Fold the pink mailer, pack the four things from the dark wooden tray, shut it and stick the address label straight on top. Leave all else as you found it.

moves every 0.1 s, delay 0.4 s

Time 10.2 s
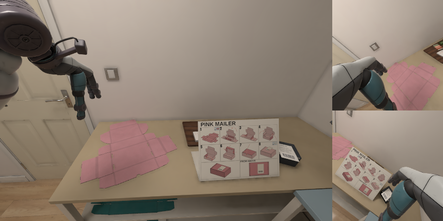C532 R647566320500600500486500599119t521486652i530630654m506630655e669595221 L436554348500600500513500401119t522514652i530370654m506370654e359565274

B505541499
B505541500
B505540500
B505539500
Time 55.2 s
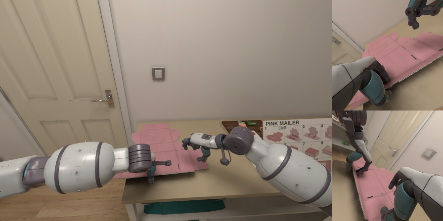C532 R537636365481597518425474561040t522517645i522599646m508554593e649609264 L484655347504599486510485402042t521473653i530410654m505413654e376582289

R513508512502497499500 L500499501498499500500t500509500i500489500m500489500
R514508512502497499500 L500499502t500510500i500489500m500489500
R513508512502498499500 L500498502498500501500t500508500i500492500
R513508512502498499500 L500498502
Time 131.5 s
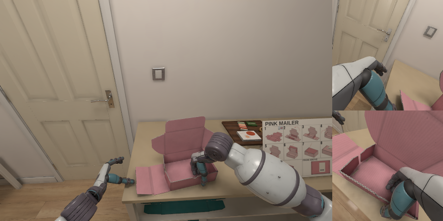C532 R544657346506595470477531592056t521520653i530596654m506596655e638618271 L449657356564554554559511420119t521514652i530370653m506371654e373637205

L534500510e524517516
L529498508t501500500e520513513
L522490506501504500500
Ri501519499 L519482504502509499500
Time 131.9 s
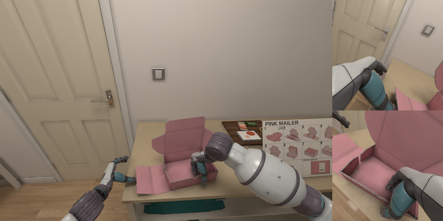C532 R544657346506595470477531592055t521520653i530595655m505596655e638618271 L458659359565554554558511419119t521514652i530370653m506370654e381643211

L518479503503512498500
L521479503503514498500t503502500
L523481504501515498500
Ri502519500 L523484505499515497500t504502499
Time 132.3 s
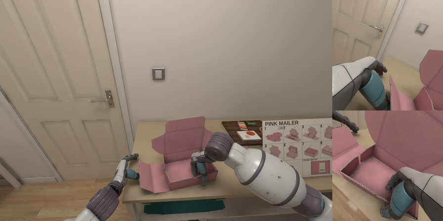C532 R544657346506595470477531592055t521520653i530595655m505596655e638618272 L469656361566554553556512418119t520513652i530370653m506370654e385646215

L519492504494514495500
L515500503489512494500t504501499
L513503503486510493500t504502499
Ri501519501 L513504503485510494500t505501499e482461538
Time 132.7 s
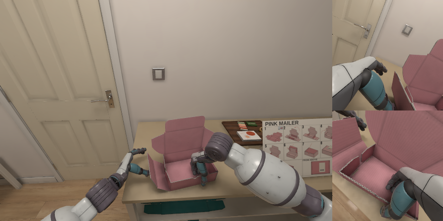C532 R544657346507595470477531592056t521520653i530596654m505596655e638618271 L478647362576551541539515409119t520513652i530370653m506370654e377637226

L514504502486510494500t504499500e484460539
L514504502486510494500t502498501e489460539
L517502503487510494500t499496501e494462539
R500513499 L520498506489510494500t498495501
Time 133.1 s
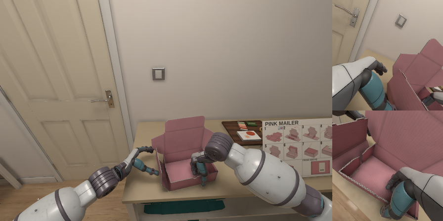C532 R544657346507595470477531592056t521520653i530596654m505596655e638618271 L486645362586547520523501403119t523514651i530370653m506370654e368624240

L520497504491505495500e504480528
Ri501519501 L518495500492497497500t503498500e508505507
L514497494492492499500t500499500e509522492
L510501493492491499500t502499500
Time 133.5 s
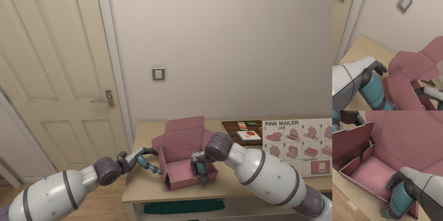C532 R544657346507595470477531592056t521520653i530596654m505596655e638618272 L494645361592539496505479402119t524512651i530370653m506370654e364604261

L508506494495490499500t498499500
Ri501520500 L510507497501487499500t501500500
L509505498507486501500t499500500
L507503499511489504500t496499500m499503501
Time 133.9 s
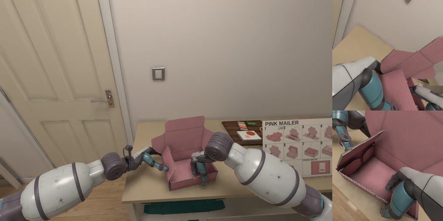C532 R544657346506595470477531592055t521520653i530595655m505596655e638619272 L501643360594534496508467406119t524509651i530370653m506370654e367609261

L505500501514493505500t501500501
L504497502516495505500t501500500i500502501m500503501e517526479
L503497501518496505500t500499500m500501500
Ri501521499 L503496500518497506500t497498500m500499500
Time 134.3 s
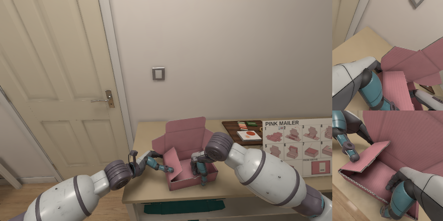C532 R544657346506595470477531592055t521520653i530595655m505596655e638618271 L504644359593535512523471407119t525509651i530369653m506368654e375626250

L502499499515495505500t498498501i500503501
L500503499511492503500t496498501
Ri501521500 L497510498505489501500t494498501
L495515498498485499500i501501500e533532467
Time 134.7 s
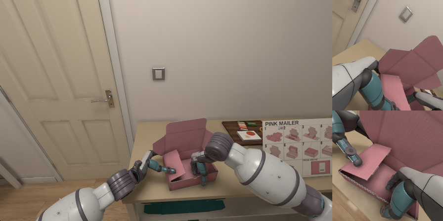C532 R544657346506595470477531592055t521520653i530595655m505596655e638618271 L504643359589537525530494405119t528511651i530369653m506371655e380634242

Rm501500500 L494518498495485498500t494498500e532528470
L495515499496488498500t499498500
L497512500498492500500t495498500
Ri501520501 Lt496500500
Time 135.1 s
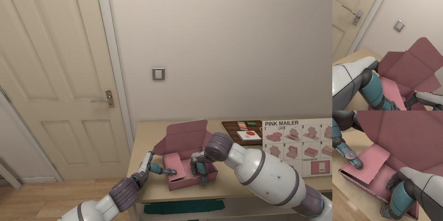C532 R544657346506595470477531592055t521520653i530596654m505596654e638619272 L503643359586537536537505407119t527510651i530371654m506370655e387643234

Lt491499500i500499500
Rm499500500 L500507503501499501500t494500501
Lt490499501i499499500
Lt494499501
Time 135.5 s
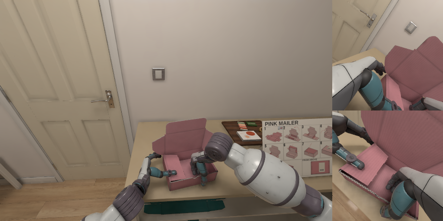C532 R544657346506595470477531592056t521520653i530596654m506596654e638619272 L501647358580537547551497414118t530509651i530372654m506370655e396650226

Lt493499500
R500511499t500498500i502523500m500502500 Lt494499500
R501504496t500496500i502524500m500503500
R501492495i502524499
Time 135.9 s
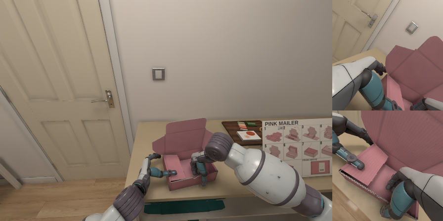C532 R544657346506595470477531592056t521520653i530596655m506596654e638619272 L501647358580537547552497415119t530510652i530370654m506370655e396651226

R501473497
R499457500498498499500i500501499
R494454502501493500500i499484501
R489466504502488501500i498482501
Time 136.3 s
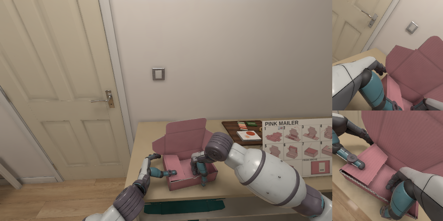C532 R544657345507595469477531592060t521519653i530600655m505598654e638618271 L501647358580537547552496415119t531510652i530370654m506370655e396651226

R485482506503484502500i499487500 Lt495498501
R483494507504482503500 Lt495498500
R483499506505482504500 Lt492498500
R483499505505482504500i500499500
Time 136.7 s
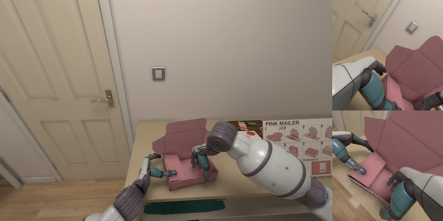C532 R543642344509595469473532591069t521516653i531613655m505599654e638614276 L501647358580537547552496415119t531511651i530370654m506370655e396650225

R484499505505482504500
R484499506505482504500 Lt494498501
R485499505505482504500 Lt490497501
R486500505505482504500 Lt494497501
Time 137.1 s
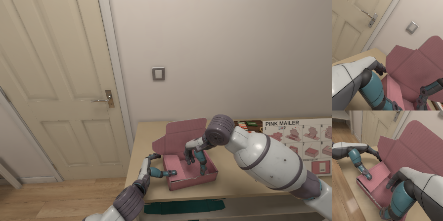C532 R537637347512597478450525583063t521516653i530600655m505599654e636613280 L501647357580537547552496415119t532511651i530370654m506370655e396650225

R486500504505482504500 Lt490497501
R486500504505482504500 Lt494497501
R486499504505482504500 Lt490497501
R487500504505482504500 Lt494498501
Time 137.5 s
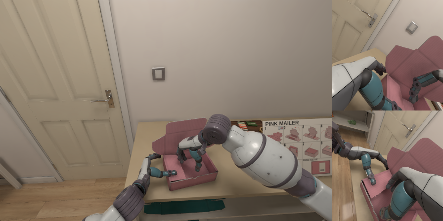C532 R530636349512599488428517568063t521516653i530599655m505599654e634614282 L501647358580537547552496415119t531512651i530370654m506370655e396650225

R488500503505481504500 Lt490497501
R488500503505481504500 Lt494498501
R489500503505482504500 Lt491497501
R489500503505482504500 Lt495498501
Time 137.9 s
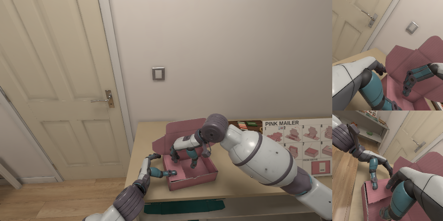C532 R524635351509600499412508547063t521516653i530599655m505599654e632614283 L501647358580537547552496415119t531511651i530370654m506370655e396650225

R490500503505482504500 Lt492497501
R490500503505482503500 Lt495498501
R491501503505482503500 Lt492497501
R491505503505482503500 Lt495498501
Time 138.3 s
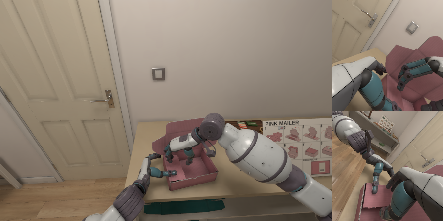C532 R518635352502600508402500521063t521516653i530599655m505599654e631614285 L501647358580537547552496415119t531511651i530370654m506370655e396650225

R490515503504484503500 Lt495498500
R489524504503487503500 Lt493498500
R491528503
R494525502
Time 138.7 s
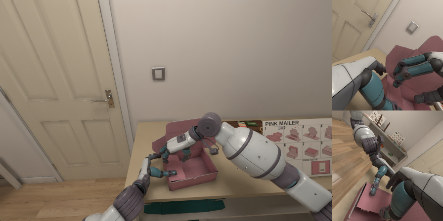C532 R513634354494599516400495494063t521516653i530599655m505599654e628615287 L501647358580537547552496415119t531511651i530370654m506370655e396650225

R497515501500500500500 Lt491497501
Lt494497501
Lt491497501
Rt501501500 Lt494498501
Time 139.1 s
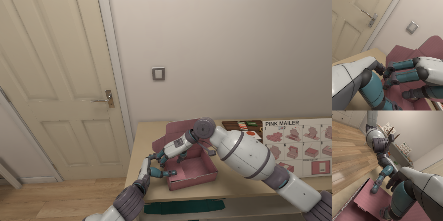C532 R509643355487597519403492475063t521516653i530599655m505599654e624618288 L501647357580537547552496415119t532511651i530370654m506370655e396650225

Lt491497501
Lt494498501
R501501501 Lt491497501
Lt495498501
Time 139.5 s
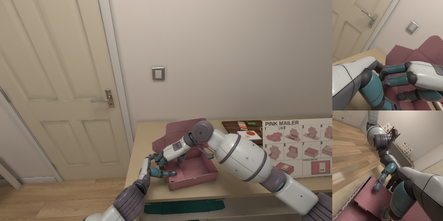C532 R508646355487597519403492475063t521516653i530599655m505599654e623620287 L501647358580537547552496415119t531511651i530370654m506370655e396651225

Lt492497501
R500501501 Lt495498501
Rt500500499 Lt493498500
Lt495498500
R500502501t500502500i500498500m500498500 Lt493498500
R498509501502500501500t500505500i500495500m500495500 Lt494499501
R497514502503500501500i500495500 Lt491498501
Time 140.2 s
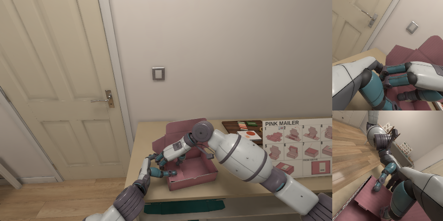C532 R508646355487597519403492475062t522517653i530599655m505599654e623620287 L501647358580537547552496415119t531511651i530370654m506370655e396651225

R497513501t500505500i500495500m500495500 Lt494498501
R497507501i500495500m500495500 Lt493497501
R497506501t500499500i500495500m500495500 Lt495498500
R497506501i500495500m500495500 L499504500501498500500t493498500
R498506501i500495500m500495500 L497502498497495498500t495498500
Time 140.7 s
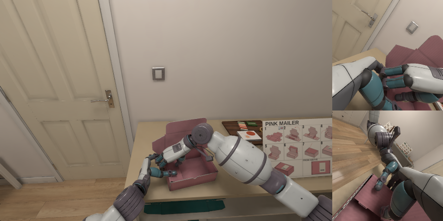C532 R507649356487597521403492475055t522520653i530595655m505595654e623621286 L501647358580537547552496415119t531511651i530370654m506370655e396651225

R498505501i500495500m500495500 L495498496494492496500t492498501
R498505501i500495500m500495500 L493495495493491495500t495499501
R497505500i500495500m500495500 L494494494493492496500t498500501
R497505500i500495500m500495500 L497496496495495497500t496504500
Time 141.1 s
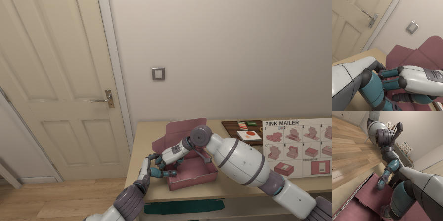C532 R506652356487597521403492475049t522520653i530589655m505589654e622622286 L501647357580537548553496415119t531510651i530370654m506370655e397651225

R497506500i500495500m500495500 L499500499498498499500t497505500e501500501
R497506501i500495500m500498500 Lt499504500
R497506501i500494500m500501500 Lt500502500
R497505500t500510500i500496499m500498499
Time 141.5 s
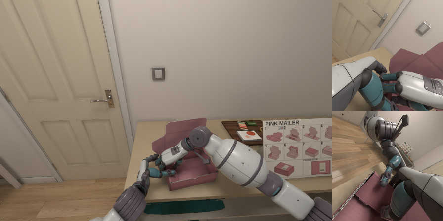C532 R505653356487597521403492475044t522519653i530583655m505583655e621623285 L498646355577537553561484423118t524509652i530370654m506370655e402654221

R498505500t501523497i500490496m501493498
R498503500t502534493i500484493m501489496
R498501500t502530492i499482493
R498500499t502526493i499479493m500489497
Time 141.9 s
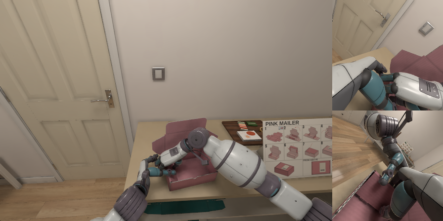C532 R504655356487597521403492475040t522519653i530578655m505580655e620624285 L498646355576537553562482424119t522513652i530370654m506370655e402654221

R498500499m500489497
R498500500t503526492i500479492m500489496
R498501500t503528491i499479492m501489496 L500500500
R499500500i499481493m501490497
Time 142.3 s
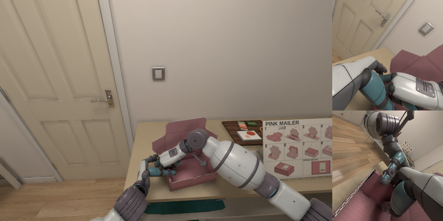C532 R503656356486597521403492475019t522534652i530573653m506574653e620624285 L498646355576537553562482424119t522514652i530370654m506370655e402654221

hold
Rt503525492i501482493m500492498
Rt503526491i500482493m500491497
Rt503528491i499481493m500490497
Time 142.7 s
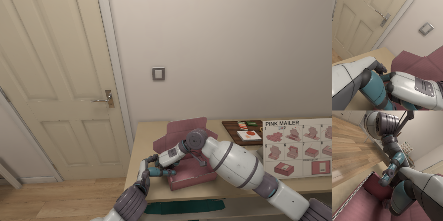C532 R502656355486597521403492475004t522541651i529564652m506566651e619624285 L498645355576537553562482424119t522514652i530370654m506370655e402654221

hold
L500500499
R501502499t502530489i494484492 L500499498
R501502499500500500500
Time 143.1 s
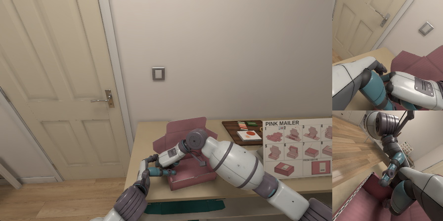C532 R502656355486597521404492475004t522539652i531563653m506564653e619624285 L498645355576537553562482424119t522514652i530370654m506370655e402654221

hold
hold
L502501503504503503500
Rt502525492i492489494m501493496 L504501505508506505500
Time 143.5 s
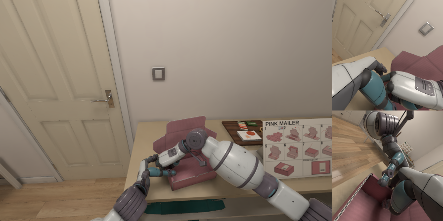C532 R502656355486597521403492475004t523538653i536560654m506563654e619624285 L498645354576537553562482424119t522514652i530370654m506370655e402654221

Rt502520494i492491495m500495497 L505502505509508506500
Rt502516495i494493496m500496497 L505502505508508505500
Rt503513497i498495498m500496498 L503504503505505503500
Rt503511497i500496499 L500508501
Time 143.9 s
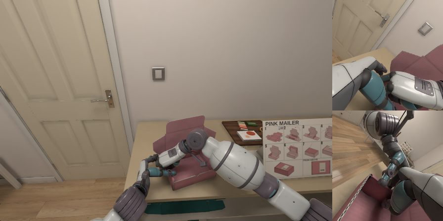C532 R502656355486597522403492476004t522538653i537560653m506563654e619624285 L499645355576537553561487422119t522514652i530370654m505370655e401653222

Rt503510498i500497499m500496499 L500510500t496499500
Rt503509498 L500512500t493498500
Ri500497499m500497499 L500513500t489498500
Rt503509498i500498499 L500513501t486498500e502503495
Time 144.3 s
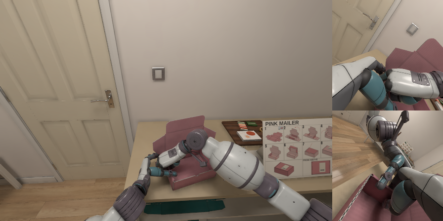C532 R503656355486597521403492475005t521538653i529562653m506564653e619624285 L501646357579537549554497416119t525515652i530370654m506370655e398652224

L500511501e502502496
Rt502508498 Lt482497500
Ri500499500 Lt480496500
Lt478496500
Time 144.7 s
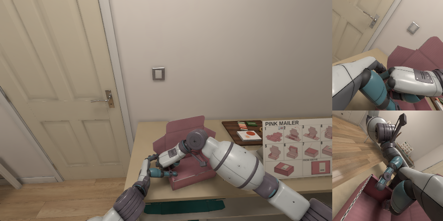C532 R503656355486597522403492475006t521537653i530562654m506564654e619625286 L500648357579537548554495416119t533515652i530370654m506370655e398652223

Lt477496500
Lt475495499
Lt473494499
Rt503517495i499493497m501495497 L500499501t484494501i500504501m500504500
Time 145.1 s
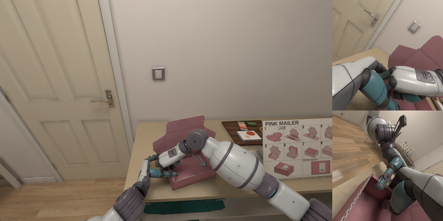C532 R503656355486597521404492475006t521536653i530562654m506564654e619625285 L500649357580537548554494416119t534515652i530370654m506370655e397651223

Rt504528490i499486493m501491495 L500485501t489492502i500507501m500507500
Rt505532488i499484492m501490494 L491477497503500506500t493489502i500509501m500510500e486491507
Rt505532488i500482492m501488494 L478475491500501509500t499488501i500509500m500511500
L468477486497502511500t501489500i500498500m500511500
